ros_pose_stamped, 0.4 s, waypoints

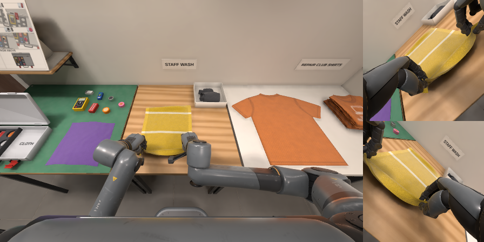R 406 -23 851, 2 0 -100, 99 14 2, 0, tips 18 43 120, 25 60 124, 6 58 124, -14 43 57. L 397 184 852, 0 0 -100, -99 17 0, 0, tips 17 -46 120, 25 -59 125, 6 -59 125, -13 -52 121. Base. Head 0 53. Camera 124 0 1435, 61 0 -80, 0 -100 0
right_pose: {position: {x: 0.4063, y: -0.0228, z: 0.8506}, orientation: {x: 0.656, y: 0.754, z: 0.006, w: 0.009}}
right_gripper: {position: 0.0000}
right_thumb: {thumb_x: 0.0182, thumb_y: 0.0432, thumb_z: 0.1203}
right_index: {index_x: 0.0246, index_y: 0.0597, index_z: 0.1244}
right_middle: {middle_x: 0.0056, middle_y: 0.0584, middle_z: 0.1239}
right_ring: {ring_x: -0.0136, ring_y: 0.0430, ring_z: 0.0566}
left_pose: {position: {x: 0.3966, y: 0.1839, z: 0.8519}, orientation: {x: -0.644, y: 0.765, z: 0.003, w: 0.000}}
left_gripper: {position: 0.0000}
left_thumb: {thumb_x: 0.0173, thumb_y: -0.0463, thumb_z: 0.1203}
left_index: {index_x: 0.0245, index_y: -0.0585, index_z: 0.1248}
left_middle: {middle_x: 0.0056, middle_y: -0.0587, middle_z: 0.1248}
left_ring: {ring_x: -0.0130, ring_y: -0.0519, ring_z: 0.1211}
base: {forward: 0.0000, left: 0.0000, turn_left: 0.000}
head: {pan: 0.000, tilt: 0.920}

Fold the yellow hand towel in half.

right_pose: {position: {x: 0.4718, y: -0.0226, z: 0.9236}, orientation: {x: 0.621, y: 0.782, z: -0.044, w: -0.030}}
right_thumb: {thumb_x: 0.0211, thumb_y: 0.0658, thumb_z: 0.1091}
right_index: {index_x: 0.0236, index_y: 0.0426, index_z: 0.1184}
right_middle: {middle_x: 0.0056, middle_y: 0.0443, middle_z: 0.1166}
right_ring: {ring_x: -0.0135, ring_y: 0.0430, ring_z: 0.0567}
left_pose: {position: {x: 0.4671, y: 0.1847, z: 0.9227}, orientation: {x: -0.620, y: 0.783, z: 0.046, w: -0.031}}
left_thumb: {thumb_x: 0.0213, thumb_y: -0.0671, thumb_z: 0.1089}
left_index: {index_x: 0.0225, index_y: -0.0394, index_z: 0.1165}
left_middle: {middle_x: 0.0056, middle_y: -0.0477, middle_z: 0.1197}
left_ring: {ring_x: -0.0132, ring_y: -0.0527, ring_z: 0.1212}
base: {forward: -0.0002, left: 0.0000, turn_left: 0.000}
